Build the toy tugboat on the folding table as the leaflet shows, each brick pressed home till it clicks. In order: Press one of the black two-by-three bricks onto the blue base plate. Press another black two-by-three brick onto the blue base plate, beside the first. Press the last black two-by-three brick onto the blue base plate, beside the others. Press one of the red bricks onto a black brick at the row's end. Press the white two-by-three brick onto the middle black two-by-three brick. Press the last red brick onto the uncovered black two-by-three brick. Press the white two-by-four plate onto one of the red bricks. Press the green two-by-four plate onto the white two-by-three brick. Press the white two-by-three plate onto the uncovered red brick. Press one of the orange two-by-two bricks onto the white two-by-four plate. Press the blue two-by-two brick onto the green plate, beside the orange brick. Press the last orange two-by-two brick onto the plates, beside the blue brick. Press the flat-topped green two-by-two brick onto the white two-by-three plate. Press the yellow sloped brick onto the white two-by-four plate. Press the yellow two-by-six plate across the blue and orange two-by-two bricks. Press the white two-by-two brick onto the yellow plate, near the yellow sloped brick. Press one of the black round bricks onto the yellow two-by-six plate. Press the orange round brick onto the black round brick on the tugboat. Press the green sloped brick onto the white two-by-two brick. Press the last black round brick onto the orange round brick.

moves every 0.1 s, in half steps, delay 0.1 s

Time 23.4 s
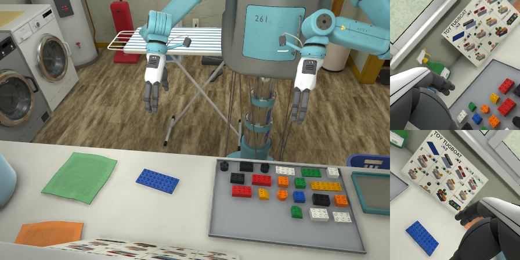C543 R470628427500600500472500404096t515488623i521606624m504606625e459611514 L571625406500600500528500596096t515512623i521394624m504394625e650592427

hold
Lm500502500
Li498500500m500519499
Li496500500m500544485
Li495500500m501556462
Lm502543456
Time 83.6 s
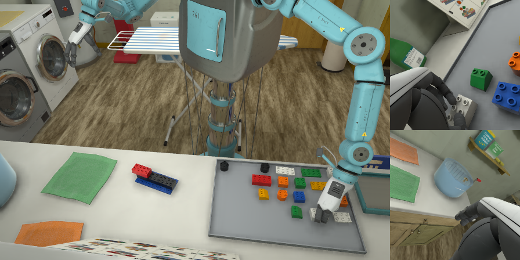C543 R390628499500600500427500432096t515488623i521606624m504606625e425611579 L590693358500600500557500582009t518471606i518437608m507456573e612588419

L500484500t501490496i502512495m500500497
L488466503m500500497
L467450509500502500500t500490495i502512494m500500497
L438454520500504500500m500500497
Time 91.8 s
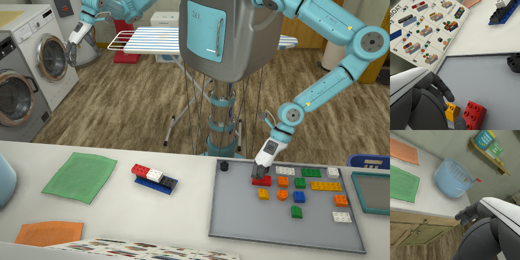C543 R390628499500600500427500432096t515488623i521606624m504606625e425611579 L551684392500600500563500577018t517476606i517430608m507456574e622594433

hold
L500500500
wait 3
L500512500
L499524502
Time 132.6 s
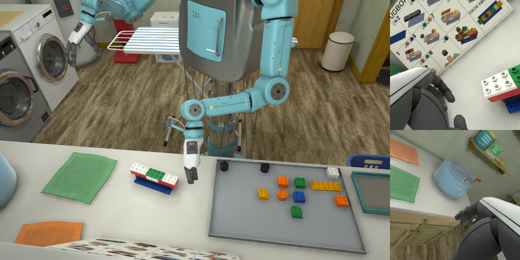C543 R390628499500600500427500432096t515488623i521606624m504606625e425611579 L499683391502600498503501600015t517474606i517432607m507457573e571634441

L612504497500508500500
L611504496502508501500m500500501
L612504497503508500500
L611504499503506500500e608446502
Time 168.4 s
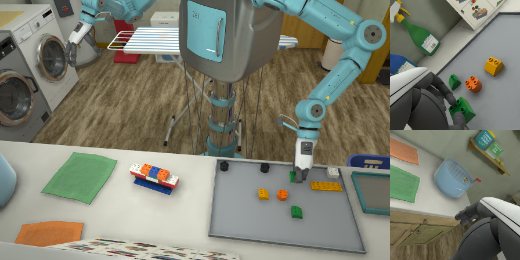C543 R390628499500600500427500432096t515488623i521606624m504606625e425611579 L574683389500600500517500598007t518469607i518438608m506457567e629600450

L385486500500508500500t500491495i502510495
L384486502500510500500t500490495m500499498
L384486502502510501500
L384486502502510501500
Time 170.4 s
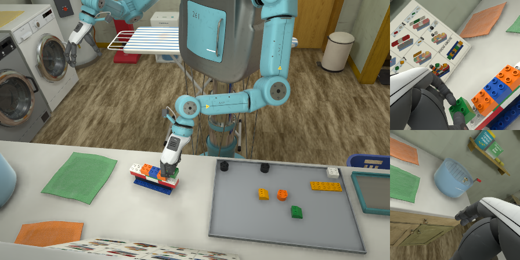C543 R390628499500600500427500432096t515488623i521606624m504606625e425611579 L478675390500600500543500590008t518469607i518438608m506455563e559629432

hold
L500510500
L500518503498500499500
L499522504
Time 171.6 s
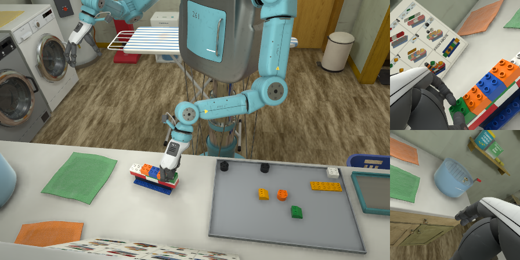C543 R390628499500600500427500432096t515488623i521606624m504606625e425611579 L476681390499600499543501590008t518469607i518438608m506455563e558630434

L500512500501500498500
L503518502
L503522505
L503524505
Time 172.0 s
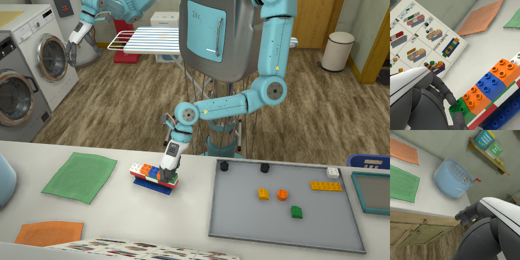C543 R390628499500600500427500432096t515488623i521606624m504606625e425611579 L476682390499600499543501590008t518469606i518438608m506455563e558630434

L503522505502500497500
L503524505
hold
hold
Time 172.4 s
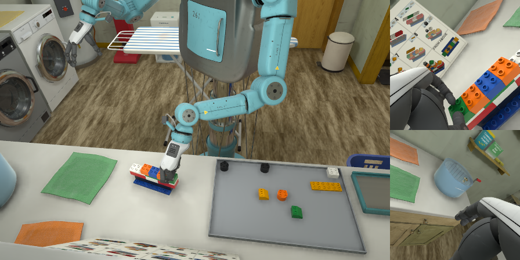C543 R390628499500600500427500432096t515488623i521606624m504606625e425611579 L476682390499600499543501590008t518469606i518437607m506455563e557630434

L503514502501500498500
L502508501t500493497i501509497
L502502501t500498499i500503499
L500498500500500500500t500501500i500499500
L500496500t500502500
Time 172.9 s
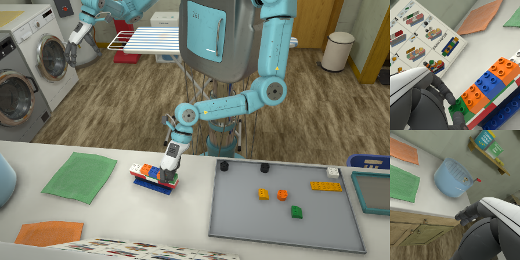C543 R390628499500600500427500432096t515488623i521606624m504606625e425611579 L476682390500600499543501590008t518469606i518437607m506455563e558630434

L500494500t500500499i500500499
L506488499t500502500i500498500m500501502
L514482498t499507501i499492500m500501506
L541482494500498500500t499509501i499490501m500500507
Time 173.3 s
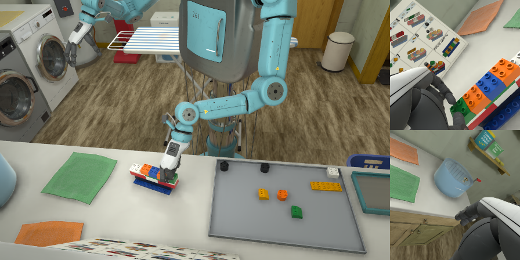C543 R390628499500600500427500432096t515488623i521606624m504606625e425611579 L477680390499600499543501590010t518471606i518436607m506456564e559630434

L568488488500494500500t499508500m500500506
L591498485500490500500m500500506e581492495
L601506486500488500500e587488497
L602510484501488498500
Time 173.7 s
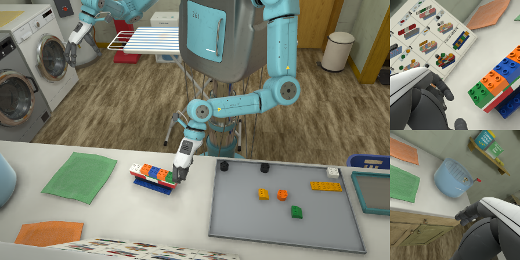C543 R390628499500600500427500432096t515488623i521606624m504606625e425611579 L492678388499600499538501592023t517480606i517427608m506456572e575629433

L602514484501488498500m500500502
L602516484500486500500
L602516484500486500500
L603516482501488498500
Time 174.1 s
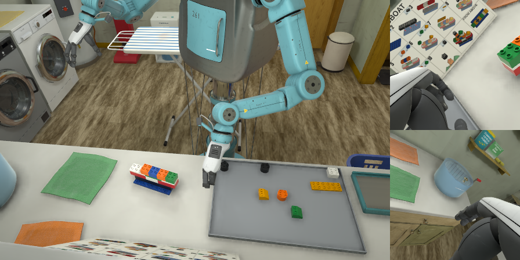C543 R390628499500600500427500432096t515488623i521606624m504606625e425611579 L514681385499600499529501596024t517480606i517427608m506456574e592625435

L602516484501488498500
L602516484500486500500
L601516486500486500500e564462510
L595514486500488500500
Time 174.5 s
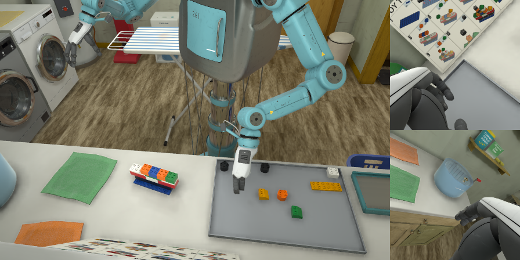C543 R390628499500600500427500432096t515488623i521606624m504606625e425611579 L536684381499600500520500598024t517480606i517427608m506456574e607618438

L584512488501488498500
L562510490500490497500
L538506494498492499500
L518504497
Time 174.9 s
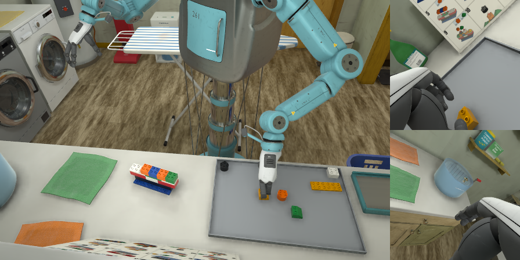C543 R390628499500600500427500432096t515488623i521606624m504606625e425611579 L551687379500600500513500599024t517480606i517427608m506456574e614613440

hold
hold
hold
hold
L500512500
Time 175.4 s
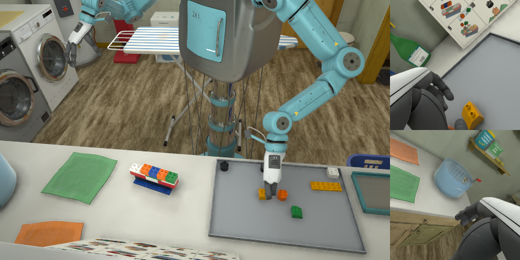C543 R390628499500600500427500432096t515488623i521606624m504606625e425611579 L553687378500600499511501599024t517480606i517427608m506456574e614613440

L500524500
L500532500503500500500
L500532500
L500524500500500500500
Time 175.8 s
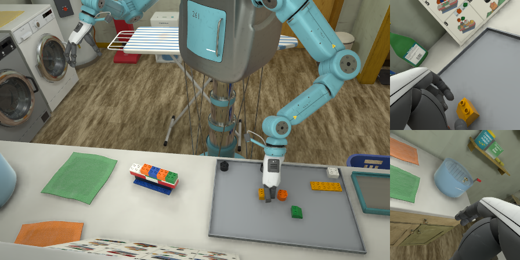C543 R390628499500600500427500432096t515488623i521606624m504606625e425611579 L553693378500600501511499599024t517480606i517427608m506456574e612616441

L500518503t500498501i500503500
L500510500t500496501i500505500
L500506500
Lt500496500i500505500
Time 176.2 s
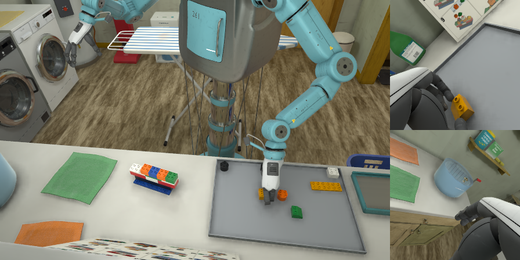C543 R390628499500600500427500432096t515488623i521606624m504606625e425611579 L553695379500600500511500599019t517477607i517431608m506456574e610617442

Li501505500
Lt500502500i500501500
Lt500495498i501507497m500500498
Lt501487495i502513493m500500497
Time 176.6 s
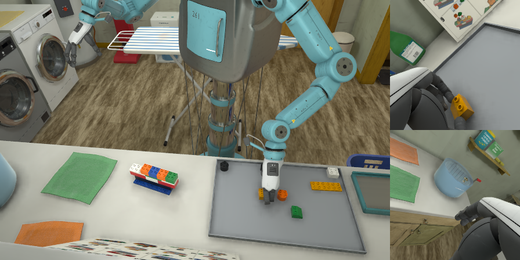C543 R390628499500600500427500432096t515488623i521606624m504606625e425611579 L553695379500600500511500599017t517477607i517433608m506456574e610617442

Lt502481492i503517490m500500497
Li503516491m500500497
L500494500t503479491i504519490m500500497
L500480500t502479491m500500497
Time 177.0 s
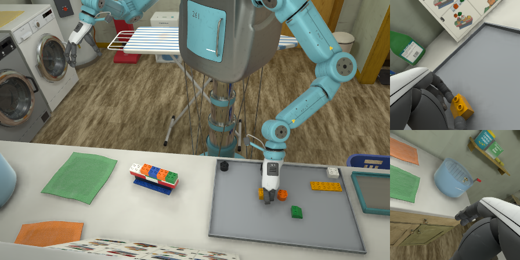C543 R390628499500600500427500432096t515488623i521606624m504606625e425611579 L553695379500600500511500599016t517476607i518433607m506456570e611617442

L487466507500492500500m500500497
L463454521500476500500m500500497e483516502
L437460534500456500500
L417478547500438500500m500500497
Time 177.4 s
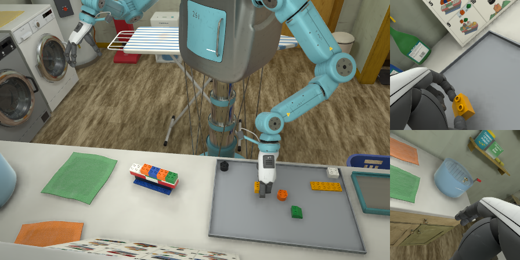C543 R390628499500600500427500432096t515488623i521606624m504606625e425611579 L546687383500600500494500600015t517475607i522434608m506456567e607621443

L411502552500428500500
L416518548500424500500
L437528537501432498500t503480491m500499498
L465532521501448498500
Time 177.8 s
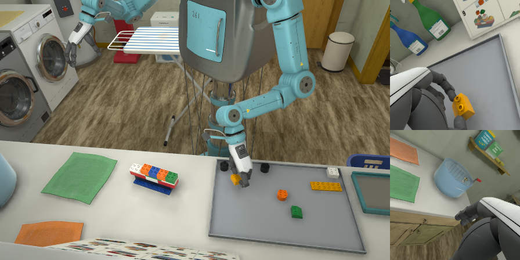C543 R390628499500600500427500432096t515488623i521606624m504606625e425611579 L529690392499600500445499584015t517475607i522434608m506456564e579637450

L488530508500468497500e451508504
L500524503500486500500
L503516500500496500500
L503512500
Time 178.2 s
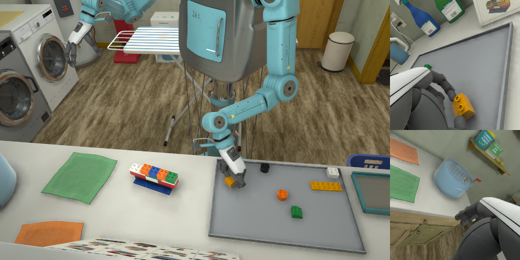C543 R390628499500600500427500432096t515488623i521606624m504606625e425611579 L528695393500600500433500575016t517475607i522434608m506455563e573638451

L498506499
hold
hold
L500500500t503485494i499517492
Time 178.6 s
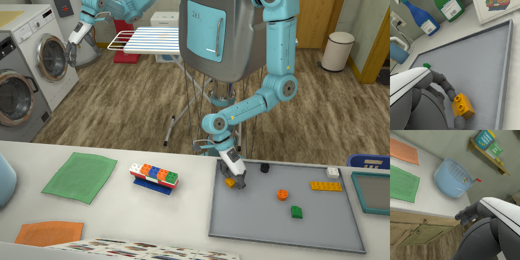C543 R390628499500600500427500432096t515488623i521606624m504606625e425611579 L528695393500600500433500575015t517475607i522433608m506455563e572638451

Lt501495498i499506498
Lt500501500i501500500
L500500500i501499500
L500498500t499503500i501498500
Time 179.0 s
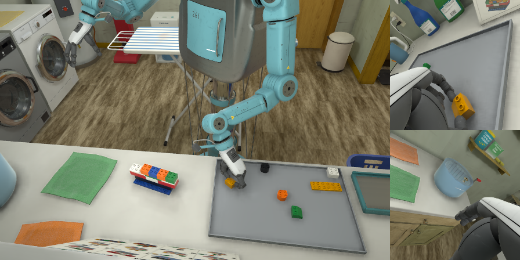C543 R390628499500600500427500432096t515488623i521606624m504606625e425611579 L528695393500600500434500575017t517476607i521432608m506455563e572638451

L500496500t499503500i500498499
L500490500t499506500i500494499m500500502
L500486500500502500500t499504499i497495499m500501505
L500486500500516500500t500501499i497496500m500500506
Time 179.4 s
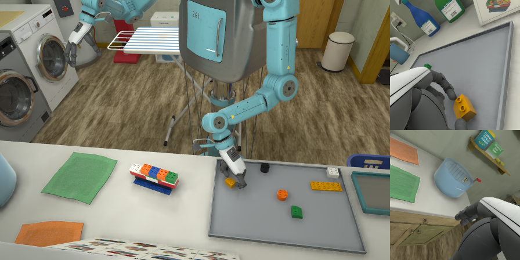C543 R390628499500600500427500432096t515488623i521606624m504606625e425611579 L528693393500600500434500575025t516481607i521427608m506455565e573638451

L501488498500532500500i497499500m500500506
L501488498500552500500i497500500m500500506
L500488500500570500500i498500500m500501505
L500488500500578500500e585464470
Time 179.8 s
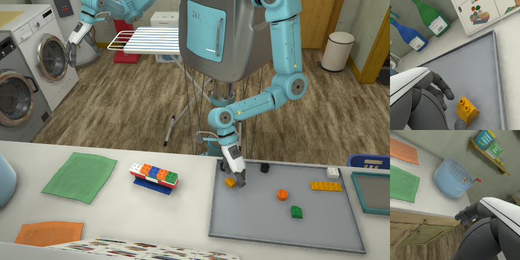C543 R390628499500600500427500432096t515488623i521606624m504606625e425611579 L528691393501600500464500593024t516480606i517426607m506456573e584635449

L498488499500578500500e584454462
L498490499500578500500
L498492499502578501500
L498492499502578501500
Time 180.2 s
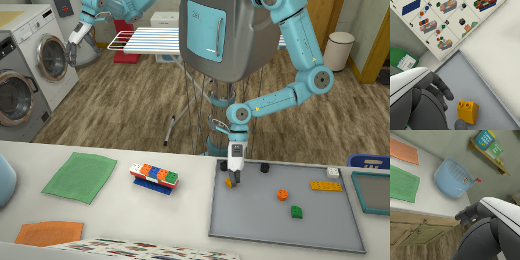C543 R390628499500600500427500432096t515488623i521606624m504606625e425611579 L527689393501600500521500598024t516480606i517426607m506456574e600624441

L497492498502578501500
L497494498502578501500
L497496498502578501500
L497498498502578501500
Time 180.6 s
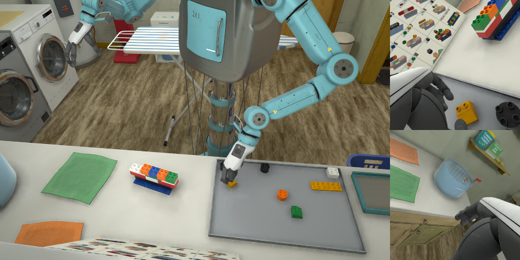C543 R390628499500600500427500432096t515488623i521606624m504606625e425611579 L527688393501600500571500571024t516480606i517426607m506456574e608610429

L498498496502574501500
L499496494500562500500
L499496494500548500500
L500498497502542501500
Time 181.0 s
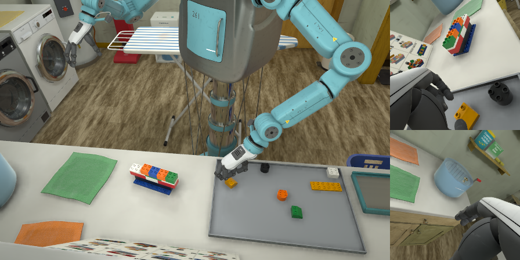C543 R390628499500600500427500432096t515488623i521606624m504606625e425611579 L526687393501600499595499532024t516480606i517426607m506456574e605597418

L502500497500540500500
L501500496500540500500
L498500499500540500500
L496498502502542501500
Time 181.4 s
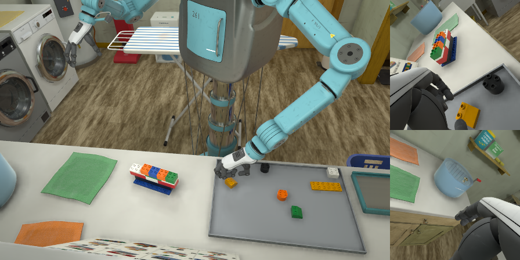C543 R390628499500600500427500432096t515488623i521606624m504606625e425611579 L527687392501600499600499503024t516480606i517426607m506456574e601594414

L498498503502550501500
L499498502500564500500
L499500502500574500500
L498500499500578500500
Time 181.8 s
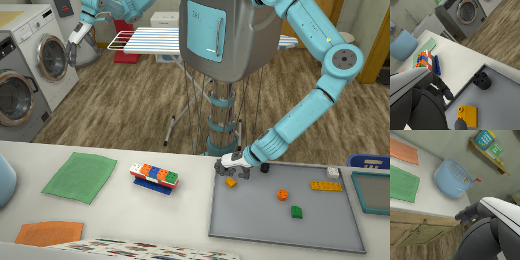C543 R390628499500600500427500432096t515488623i521606624m504606625e425611579 L526687392500600499592500461024t516480606i517426607m506456574e596600414

L500500500500572500500
L500500500501556498500
L502500501501538498500
hold
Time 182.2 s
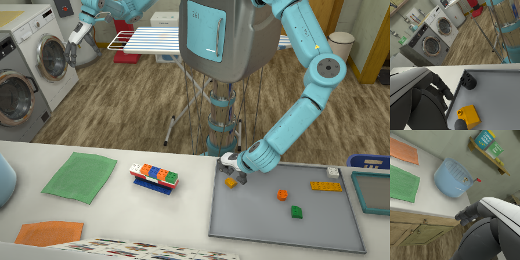C543 R390628499500600500427500432096t515488623i521606624m504606625e425611579 L526687392500600500568501427024t516480606i517426607m506456574e586604412

hold
L500500500
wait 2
L497512500500508500500
L496526499500514500500
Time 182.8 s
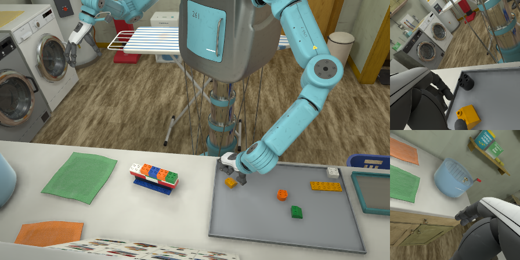C543 R390628499500600500427500432096t515488623i521606624m504606625e425611579 L526687392500600500566500425024t516480606i517426607m506456574e584605412

L496534499500512500500
L497532500498508499500
L498526499
L500518500t500497500i500503500
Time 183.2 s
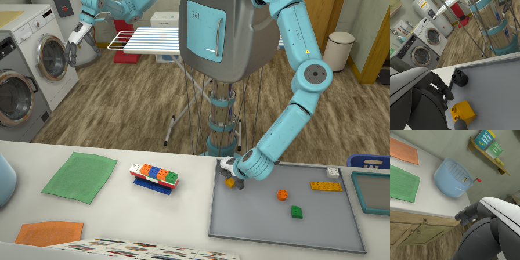C543 R390628499500600500427500432096t515488623i521606624m504606625e425611579 L525693392500600500560500420024t516480606i517426607m506456574e578609413

L500510500t500495500i500505500
L500506500t501495500
L500504500i501505500
Li501505500
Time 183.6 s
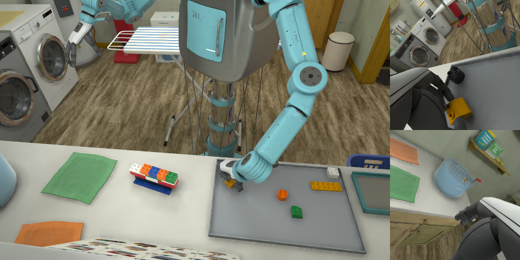C543 R390628499500600500427500432096t515488623i521606624m504606625e425611579 L525696392500600500560500420017t517476606i517431608m506456574e577609413

Lt500500499i501503499
Lt500492497i501509496m500500498
Lt501484494i503515492m500500497
Lt502482493i503516491m500500497
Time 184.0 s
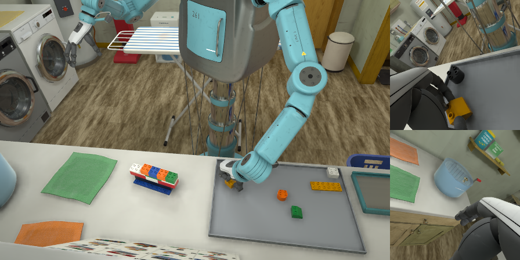C543 R390628499500600500427500432096t515488623i521606624m504606625e425611579 L525696392500600500560499420016t517475606i517433607m506456572e577609413

Lt502480492i504519491m500500497
L500494500m500500497
L500482500m500500497
L489464501500492500500i498519490m500500497
